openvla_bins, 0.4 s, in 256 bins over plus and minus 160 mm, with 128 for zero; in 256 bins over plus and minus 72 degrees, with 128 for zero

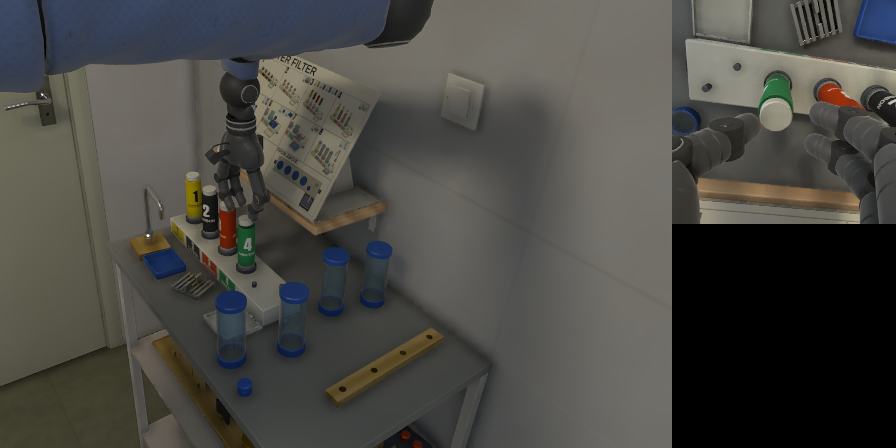R -199 -40 1230, -6 83 55, -68 -44 59, 40, tips 0 -32 176, 15 31 178, -15 30 178. Base. Camera 814, 8 -86 -51

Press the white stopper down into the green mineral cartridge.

116 130 144 125 127 130 67 128 128 128 128 128 128 128 128 128 128 128 128
